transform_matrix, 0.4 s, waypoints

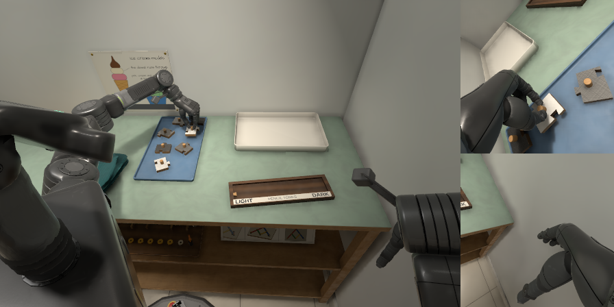R 544 -232 236, 0 0 -100, 100 0 0, 96, tips 15 -12 123, 21 106 124, 4 106 125, -13 107 122, -28 104 102. L 458 573 54, 0 0 -100, -66 75 0, 1, tips 15 -34 125, 17 -57 126, 6 -44 66, -10 -42 58, -22 -41 53. Base. Camera 165 -251 693, 37 63 -69, 85 -53 -3
right matrix: 0.000 1.000 -0.003 0.544 1.000 0.000 -0.002 -0.232 -0.002 -0.003 -1.000 0.236; gripper: 0.096; thumb: 0.015 -0.012 0.123; index: 0.021 0.106 0.124; middle: 0.004 0.106 0.125; ring: -0.013 0.107 0.122; little: -0.028 0.104 0.102
left matrix: -0.754 -0.657 -0.001 0.458 -0.657 0.754 0.001 0.573 0.000 0.001 -1.000 0.054; gripper: 0.001; thumb: 0.015 -0.034 0.125; index: 0.017 -0.057 0.126; middle: 0.006 -0.044 0.066; ring: -0.010 -0.042 0.058; little: -0.022 -0.041 0.053
base: 0.000 0.000 0.000

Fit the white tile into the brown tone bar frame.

right matrix: 0.000 1.000 -0.002 0.544 1.000 0.000 -0.001 -0.232 -0.001 -0.002 -1.000 0.236
left matrix: -0.752 -0.659 0.003 0.458 -0.659 0.752 -0.004 0.526 0.000 -0.005 -1.000 0.087; thumb: 0.017 -0.043 0.123; index: 0.017 -0.048 0.124; ring: -0.010 -0.041 0.059; little: -0.021 -0.041 0.053
